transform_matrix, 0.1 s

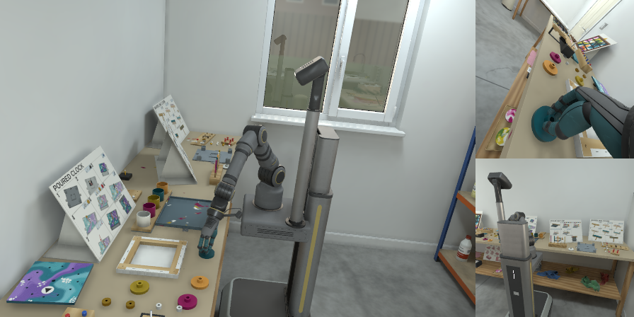R 286 484 841, 0 0 -100, 45 89 0, 11, tips 13 27 104, 18 51 105, 3 52 105. Base. Camera 177 1662 1625, 3 -94 -34, -99 -6 9
matrix: -0.892 0.453 0.005 0.286 0.453 0.892 -0.001 0.484 -0.005 0.001 -1.000 0.841; gripper: 0.011; thumb: 0.013 0.027 0.104; index: 0.018 0.051 0.105; middle: 0.003 0.052 0.105
base: 0.000 0.000 0.000

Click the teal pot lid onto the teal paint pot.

matrix: -0.892 0.453 0.005 0.287 0.453 0.892 -0.002 0.485 -0.005 0.000 -1.000 0.858; gripper: 0.000; thumb: 0.014 0.040 0.100; index: 0.017 0.042 0.102; middle: 0.003 0.047 0.103
